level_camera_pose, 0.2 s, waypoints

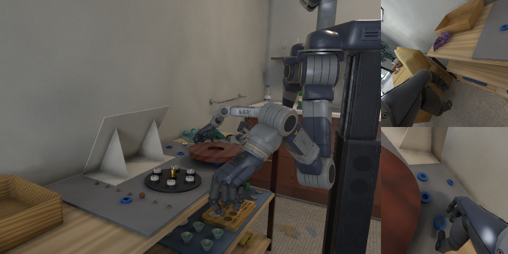R 80 428 1530, 0 100 0, -98 0 20, 30, tips 15 16 107, 16 78 107, 6 44 74, -10 40 66, -21 39 60. L 92 316 603, 0 100 1, 93 -1 38, 25, tips 14 -26 125, 23 -67 126, 7 -67 126, -9 -40 66, -21 -39 59. Base. Camera 455, 0 20 98, 100 -1 0
R520607633500600500402500520030t500500500i500500500m500500500r500500500l500500500 L523579401500600501593499538025t500500500i500500500m500500500r500500500l500500500 B500500500

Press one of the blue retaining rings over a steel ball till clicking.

R520610632500600500402500520023t502507499i501493500
